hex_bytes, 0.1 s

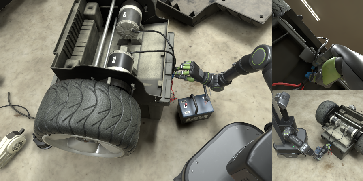R 106 865 546, -96 18 20, -18 -98 3, 21, tips 15 26 113, 25 61 112, 7 65 113, -12 46 64, -26 44 58. Camera 1119, -9 88 47, 99 10 0

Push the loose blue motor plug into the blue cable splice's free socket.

800800800800800800A97800800800800800800800800800800800800800800800
